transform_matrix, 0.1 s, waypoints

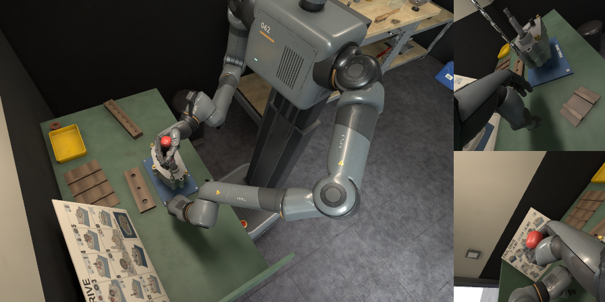R 513 4 1141, 54 84 -1, 79 -51 -33, 0, tips 19 51 120, 25 59 126, 6 47 123, -14 62 121. L 514 71 879, 0 0 -100, -22 97 0, 58, tips 16 -9 124, 27 -84 125, 6 -84 125, -13 -40 67. Base. Camera 698 393 1807, -42 -39 -82, -77 62 10
right matrix: 0.283 0.794 0.538 0.513 -0.170 -0.510 0.843 0.004 0.944 -0.330 -0.009 1.141; gripper: 0.000; thumb: 0.019 0.051 0.120; index: 0.025 0.059 0.126; middle: 0.006 0.047 0.123; ring: -0.014 0.062 0.121
left matrix: -0.975 -0.224 -0.001 0.514 -0.224 0.975 0.000 0.071 0.001 0.000 -1.000 0.879; gripper: 0.058; thumb: 0.016 -0.009 0.124; index: 0.027 -0.084 0.125; middle: 0.006 -0.084 0.125; ring: -0.013 -0.040 0.067
base: 0.000 0.000 0.000

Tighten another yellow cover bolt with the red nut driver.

right matrix: 0.278 0.782 0.558 0.512 -0.197 -0.522 0.830 0.007 0.940 -0.341 0.009 1.143; gripper: 0.018; thumb: 0.017 0.025 0.124; index: 0.026 0.070 0.125; middle: 0.006 0.066 0.125; ring: -0.015 0.069 0.121
left matrix: -0.974 -0.225 0.002 0.514 -0.225 0.974 -0.007 0.071 0.000 -0.007 -1.000 0.880; thumb: 0.017 -0.009 0.123
base: 0.000 0.000 0.001
